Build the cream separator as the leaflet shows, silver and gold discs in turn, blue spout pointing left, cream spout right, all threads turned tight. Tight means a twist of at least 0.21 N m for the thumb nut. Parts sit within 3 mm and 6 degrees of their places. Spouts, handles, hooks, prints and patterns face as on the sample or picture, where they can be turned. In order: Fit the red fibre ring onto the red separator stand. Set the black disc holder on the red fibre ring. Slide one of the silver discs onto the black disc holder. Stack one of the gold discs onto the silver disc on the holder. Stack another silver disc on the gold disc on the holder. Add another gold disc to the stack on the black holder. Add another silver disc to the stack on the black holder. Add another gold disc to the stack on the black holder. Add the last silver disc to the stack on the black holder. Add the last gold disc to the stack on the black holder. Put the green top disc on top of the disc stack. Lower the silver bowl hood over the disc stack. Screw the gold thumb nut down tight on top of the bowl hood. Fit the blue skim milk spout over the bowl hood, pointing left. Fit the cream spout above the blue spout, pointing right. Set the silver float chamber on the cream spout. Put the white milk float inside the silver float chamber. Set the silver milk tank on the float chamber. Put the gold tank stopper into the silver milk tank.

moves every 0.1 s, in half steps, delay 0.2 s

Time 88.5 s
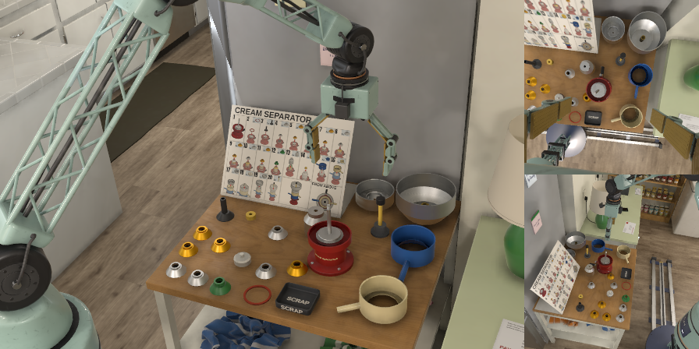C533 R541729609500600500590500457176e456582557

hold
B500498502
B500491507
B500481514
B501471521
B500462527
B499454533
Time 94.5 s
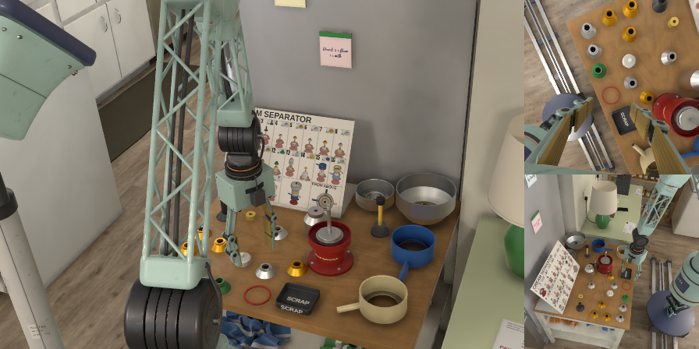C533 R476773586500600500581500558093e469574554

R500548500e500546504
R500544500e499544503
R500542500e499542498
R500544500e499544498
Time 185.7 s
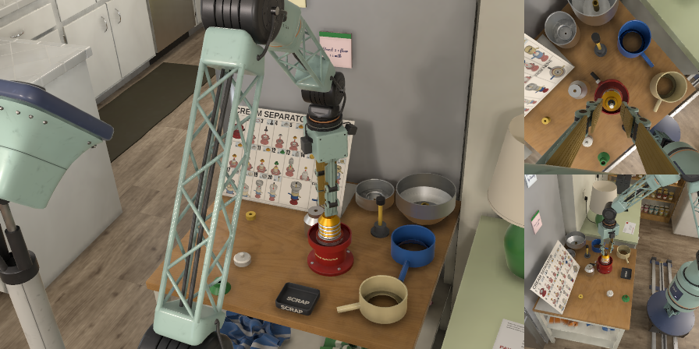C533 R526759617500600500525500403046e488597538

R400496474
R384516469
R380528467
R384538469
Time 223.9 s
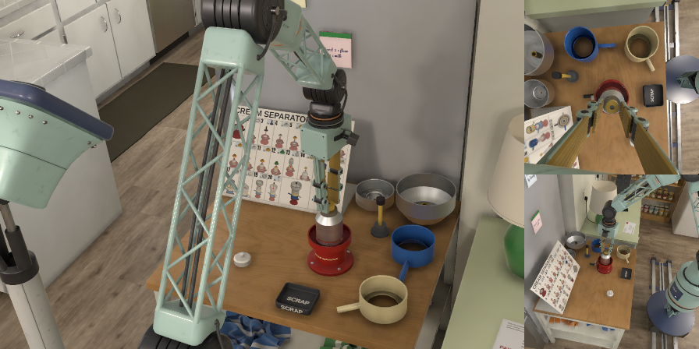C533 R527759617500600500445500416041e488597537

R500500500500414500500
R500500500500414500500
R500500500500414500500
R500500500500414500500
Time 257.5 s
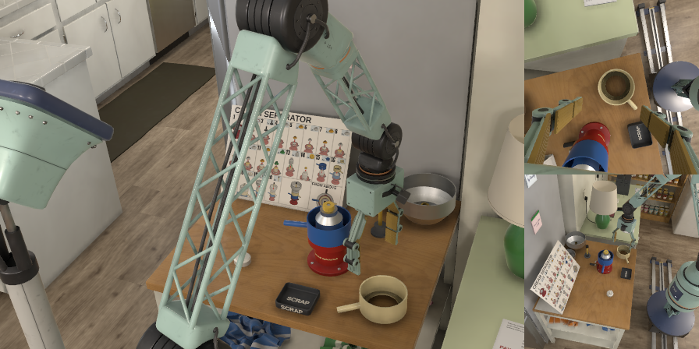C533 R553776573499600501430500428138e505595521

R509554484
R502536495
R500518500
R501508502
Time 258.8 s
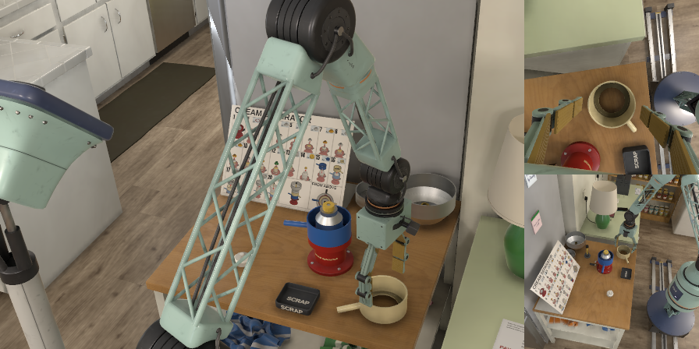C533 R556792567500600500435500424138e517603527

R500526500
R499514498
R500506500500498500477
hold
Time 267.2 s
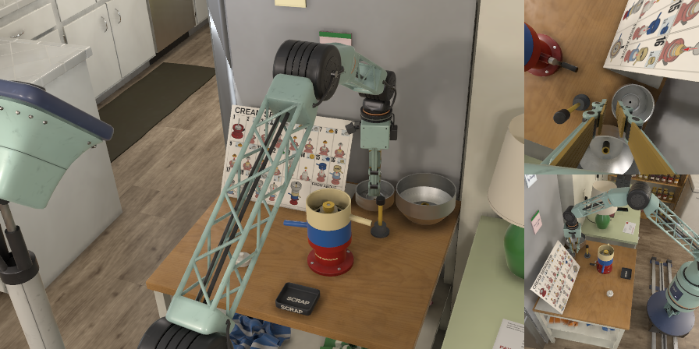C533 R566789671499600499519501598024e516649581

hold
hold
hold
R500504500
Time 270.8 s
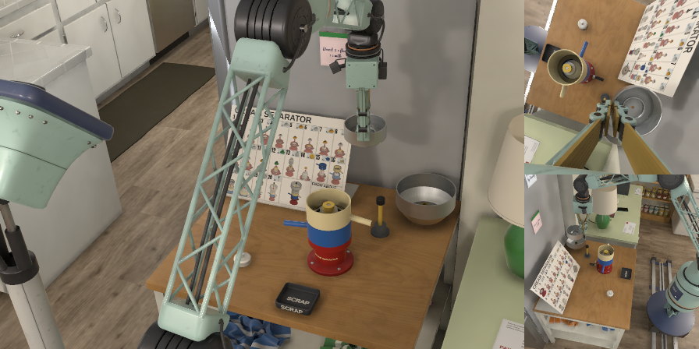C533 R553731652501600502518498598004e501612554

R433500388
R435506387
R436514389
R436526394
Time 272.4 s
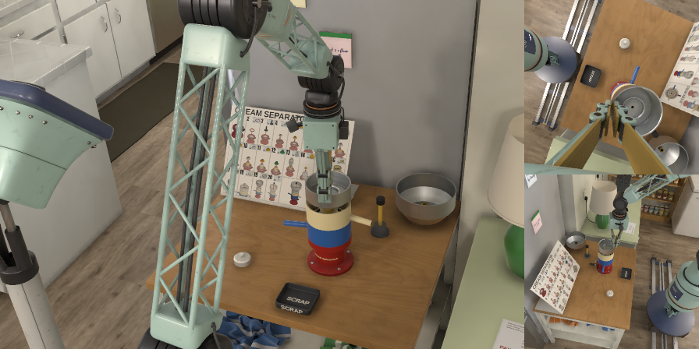C533 R524745603500600500518500598004e481587520

R499510503
R499520503
R499524503
R500520500
R500510500
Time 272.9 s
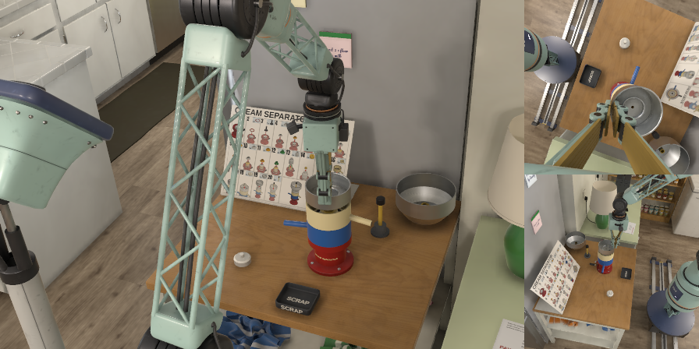C533 R524747603500600500518500598004e482588522

hold
hold
R500500500500500500512
hold
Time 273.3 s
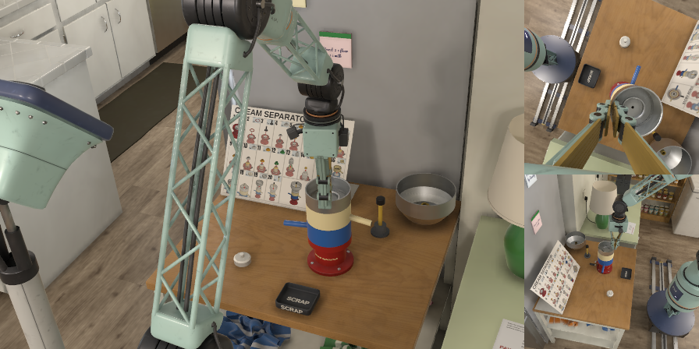C533 R524749603500600500518500598004e483589523

hold
hold
hold
R500492500
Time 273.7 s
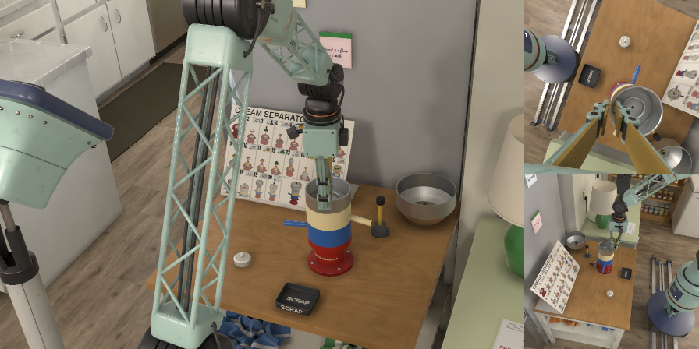C533 R524749603500600500518500598018e483589523

R498480501500500500512
R488456504
R471442509
R435448519
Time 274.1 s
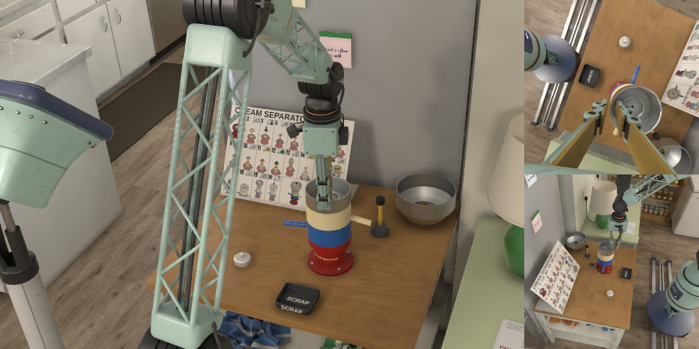C533 R524748603500600500518500598027e482588522

R403472532
R379500538
R374524540
R378544539
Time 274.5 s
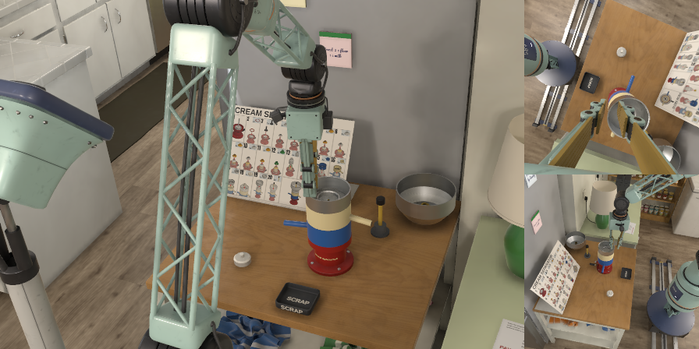C533 R512738607500600501519499598030e474585518

R384560537
R391574534
R399586532
R412602527
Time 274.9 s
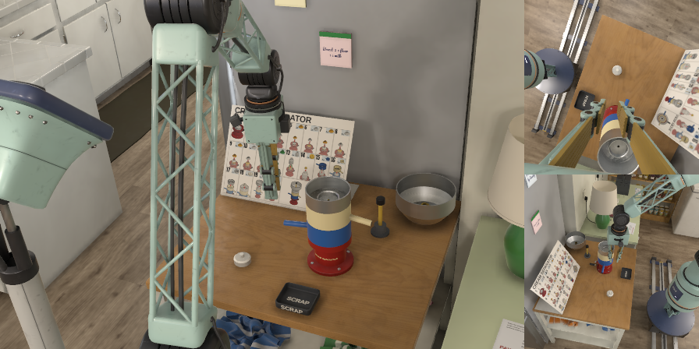C533 R488745614502600499518500598030e465587526

R426612524
R446624518
R461626512
R480618506
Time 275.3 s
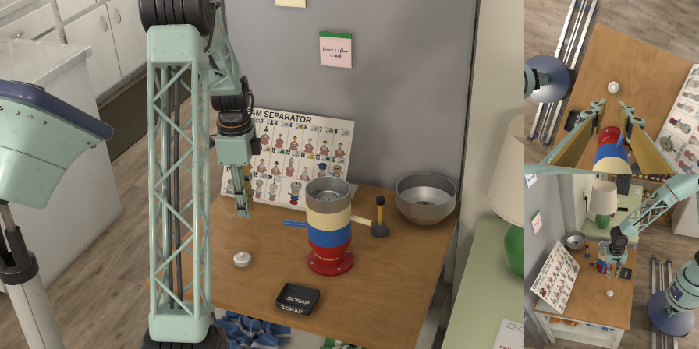C533 R469765620502600499518501598030e459594541

R494600501
R500572500
R502546499
R502522499
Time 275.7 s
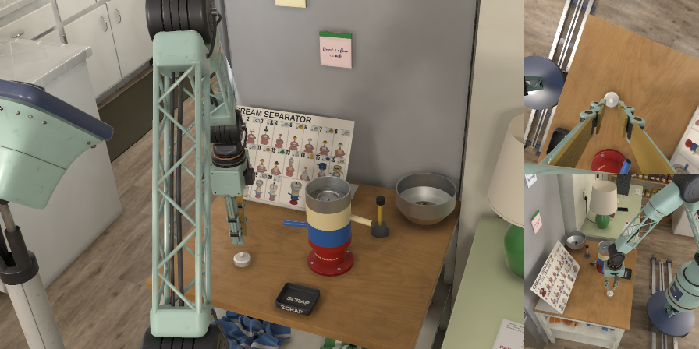C533 R464788622501600499518501598030e458605558

R502510499
R500504500
hold
hold
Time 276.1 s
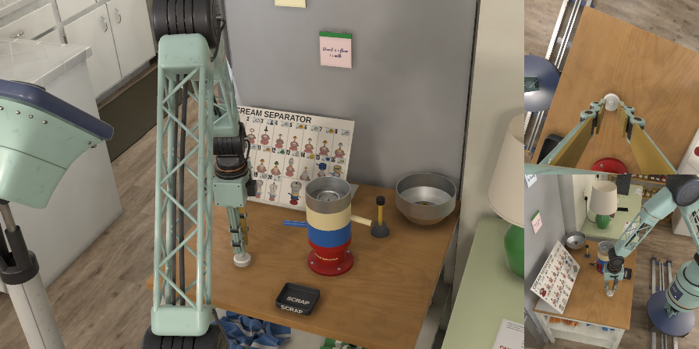C533 R464795622500600500518500598030e459609562

hold
R500508500
R499518498
R500530500
R502534499
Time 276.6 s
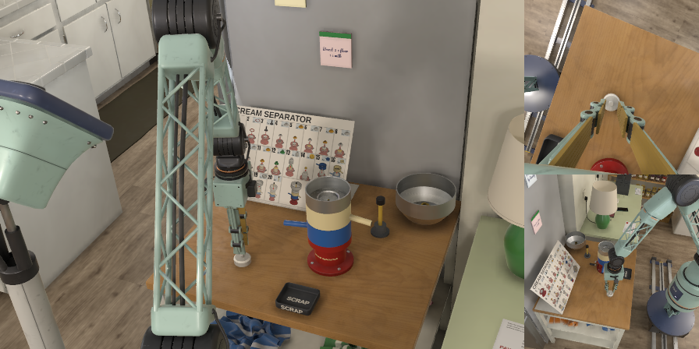C533 R464795622500600500518500598030e459609563

R502526499
R499512498500500500479
R500502500
hold
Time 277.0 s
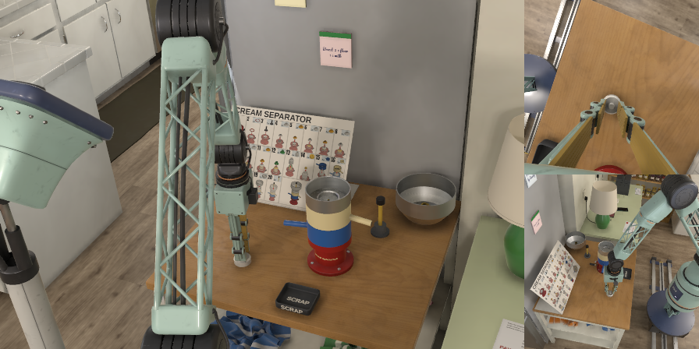C533 R464802622500600500518500598030e460613567

hold
hold
hold
R500498500
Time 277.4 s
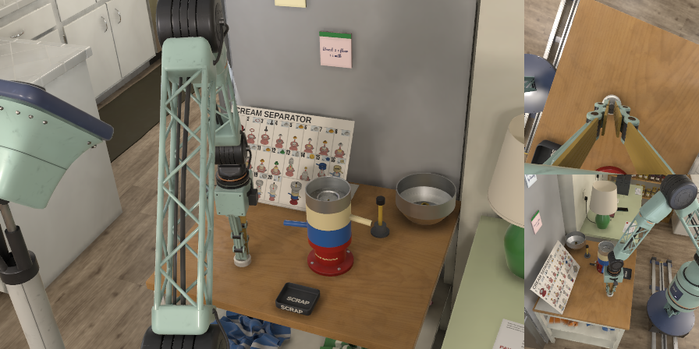C533 R465802622500600500518500598012e460613567

R500492500
R500480500
R500450500
R504420500
R512392498
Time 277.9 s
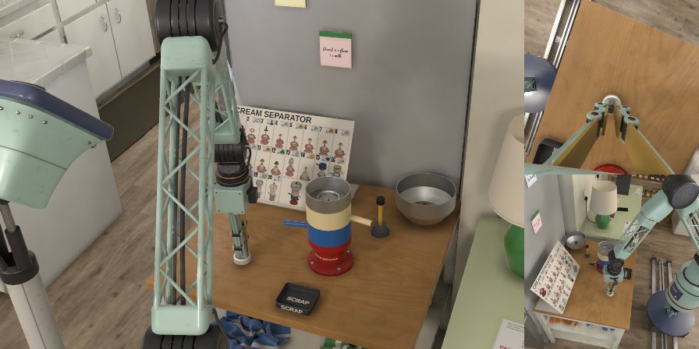C533 R465799622500600500518500598012e459612566

R520380499
R530376497
R539378497
R553384497
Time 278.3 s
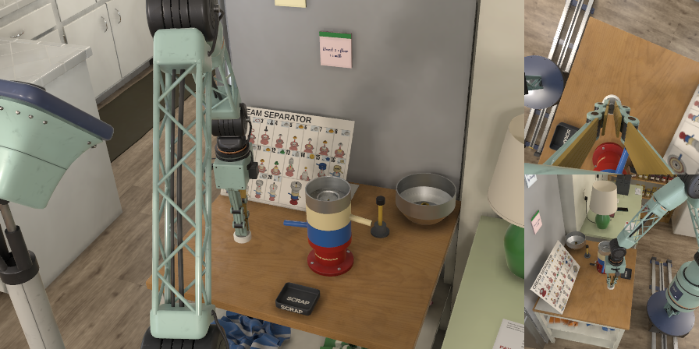C533 R467777621500600501518499598012e459600551

R562386496
R573394497
R581400495
R592410494
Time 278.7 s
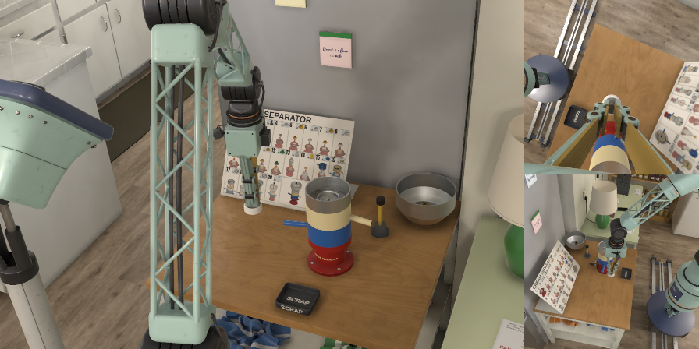C533 R478753621499600501518499598012e462591534

R600418492
R609430491
R616442492
R622464491
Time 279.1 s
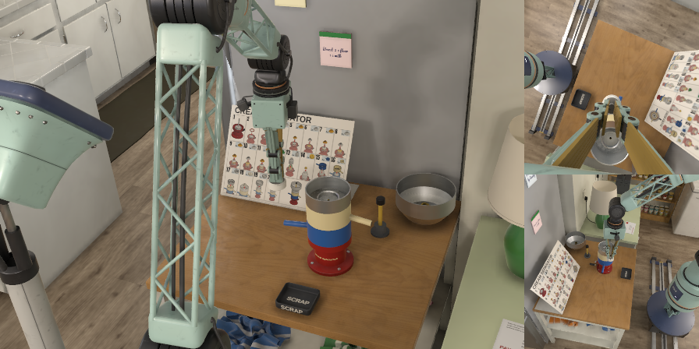C533 R497735619498600501518499598012e468587524

R621486492
R596514494
R568536495
R535542497
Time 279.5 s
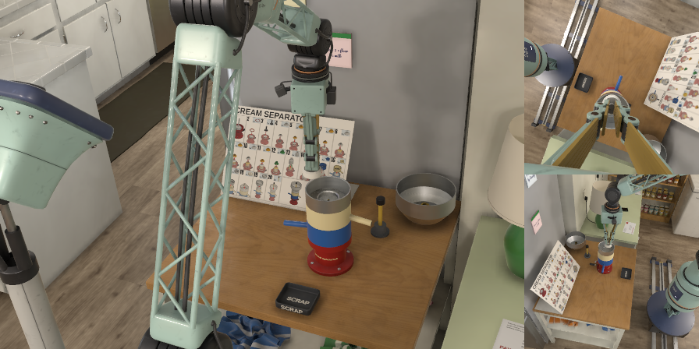C533 R520728617498600500518500598012e477587522

R513534500
R503522501
R501512502
R500504500
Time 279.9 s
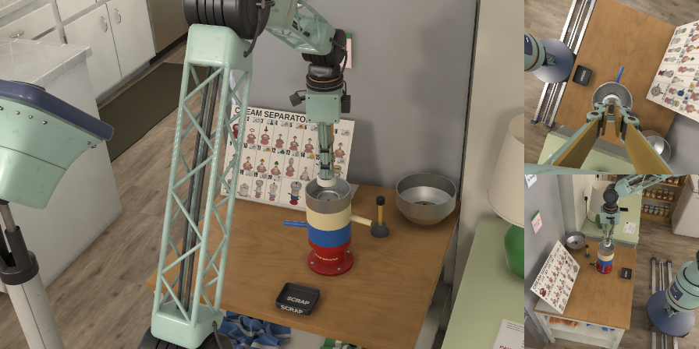C533 R527735617499600500518500598012e482590526

hold
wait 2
R500504500
R502510499
R503522501
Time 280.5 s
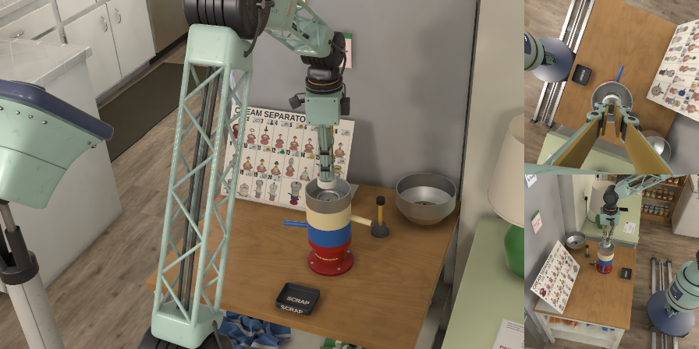C533 R527736617500600500518500598012e482590526

R503534501
R503544501
R501544497
R500536500
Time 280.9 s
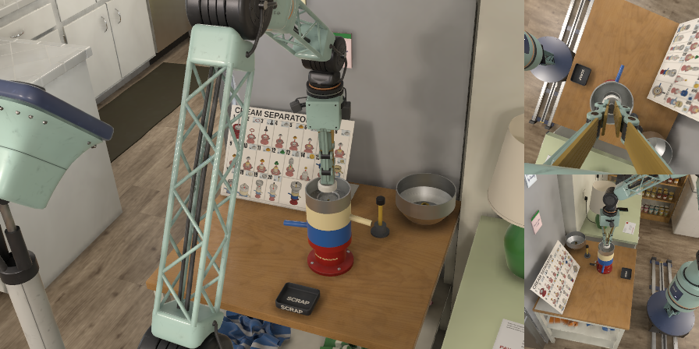C533 R527740617500600500518500598012e484591528

R500526500
R500514500
R499508498
hold
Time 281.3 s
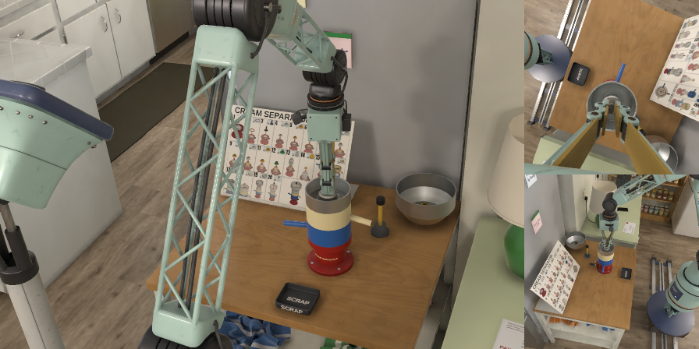C533 R527748617500600500518500598012e485593532

hold
hold
R500500500500500500513
hold
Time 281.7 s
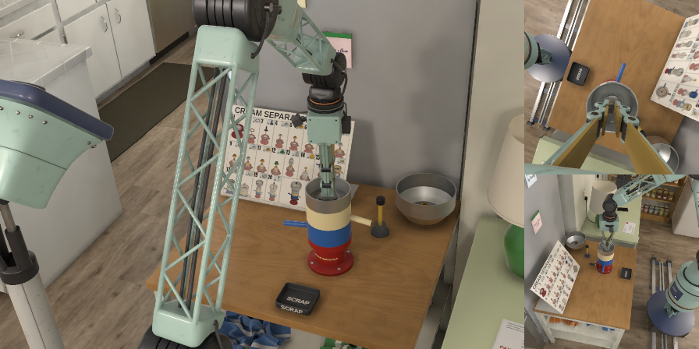C533 R527749617500600500518500598012e485594532

hold
hold
R500498500
R501492502
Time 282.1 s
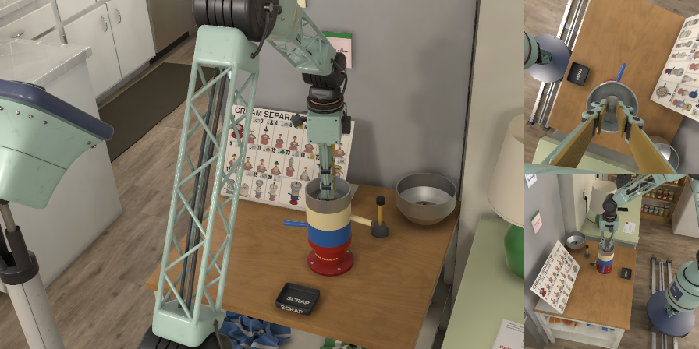C533 R527749617500600500518500598026e485594532

R503482501500500500516
R510464506
R525452516
R556456536
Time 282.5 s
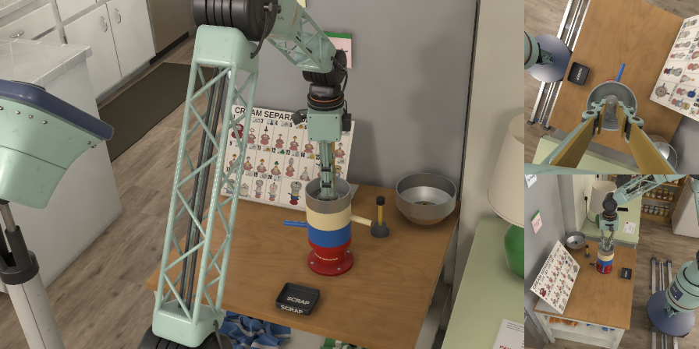C533 R528746617500600500518500598027e485593531

R583472553
R604492567
R610508570
R611520572
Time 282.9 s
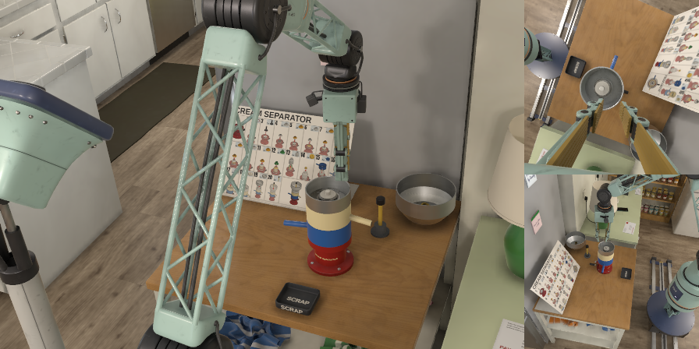C533 R540738625499600500518500598042e489595533

R609528568
R608534569
R608542569
R605548568
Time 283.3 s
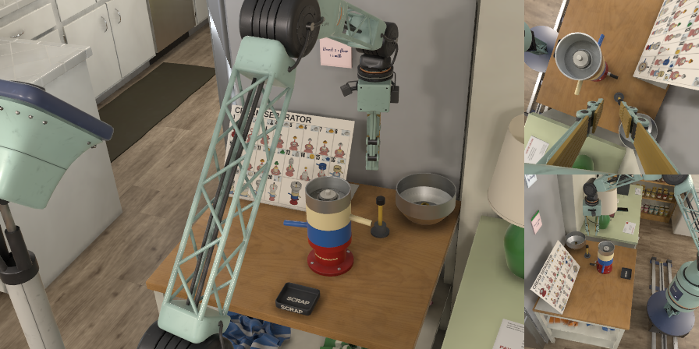C533 R562742639498600499518502598042e504608547

R603554565
R602562563
R597570562
R588584557
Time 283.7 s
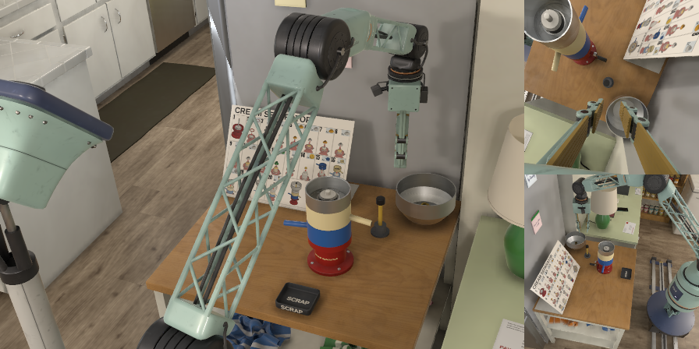C533 R583751652498600498518502598042e519627560

R578592549
R557592538
R536580524
R516560512
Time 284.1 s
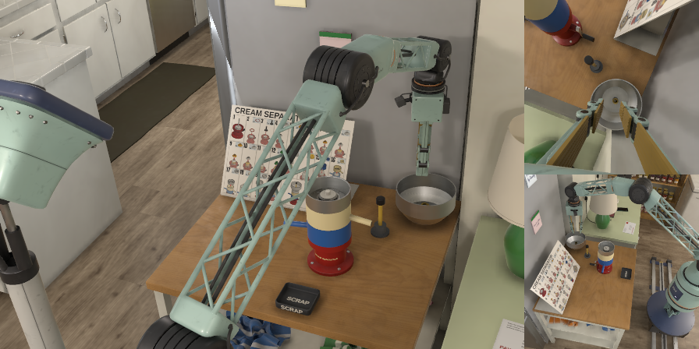C533 R600767663498600498518502598042e532650572

R506540503
R500522500
hold
R500504500
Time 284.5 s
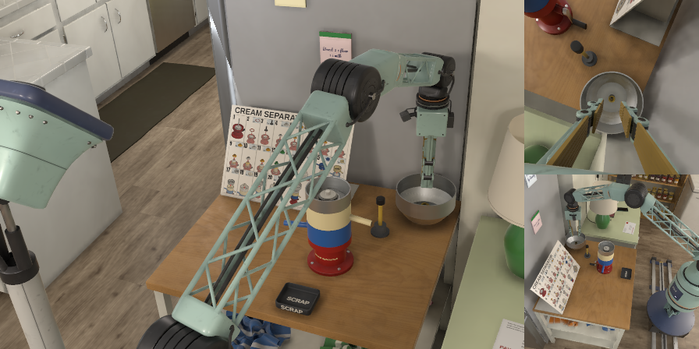C533 R603778665499600499518501598042e536659575

hold
hold
R500508500
R500520500
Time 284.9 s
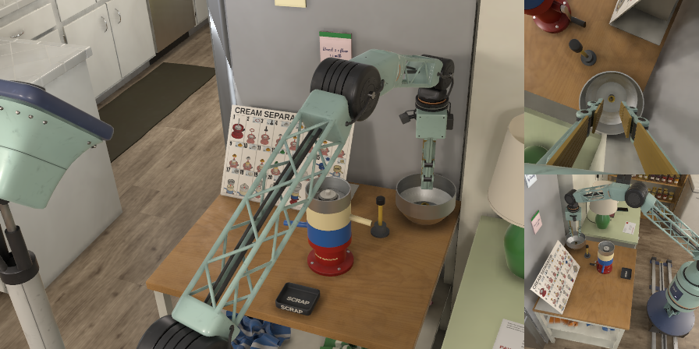C533 R603779665500600500518500598042e536658575

R500548500
R500572500
R500588500
R500584500
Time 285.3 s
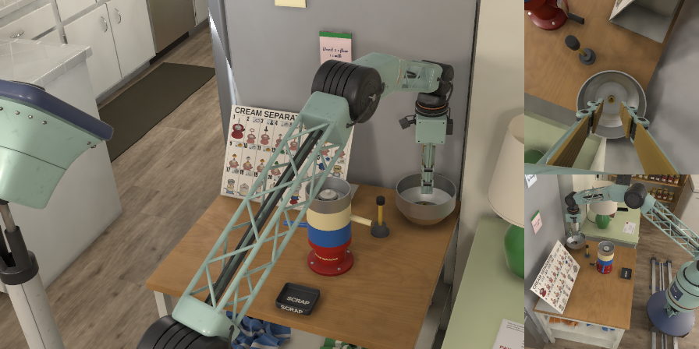C533 R603785665500600500518500598042e536660576

R500564500
R500546500
R500522500
R500512500502500499472
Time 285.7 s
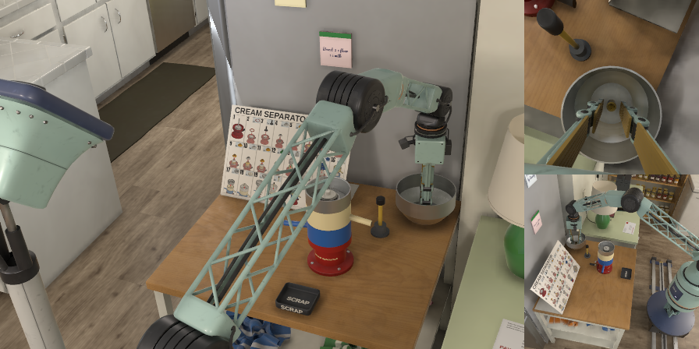C533 R603801665499600500518501598042e539668579

hold
hold
hold
hold
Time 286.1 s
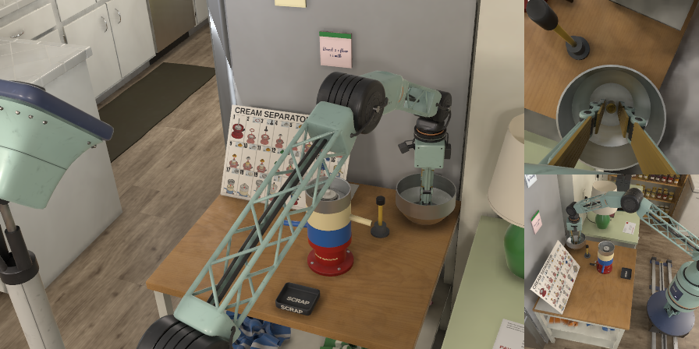C533 R603803665500600500518500598026e539669579

hold
R500498500
R500490500
R500476500
R494442497
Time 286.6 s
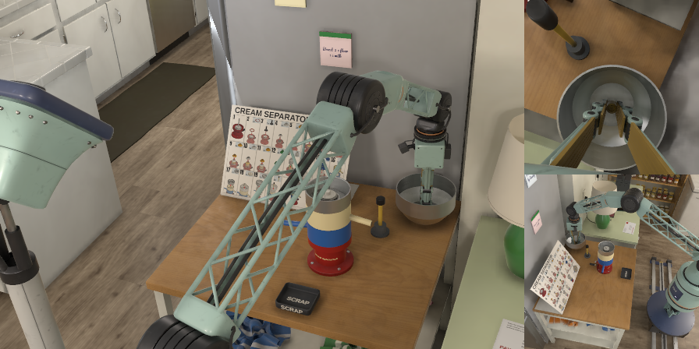C533 R603803665500600500518500598023e539669579

R487410493
R473380483
R459376474
R445378466
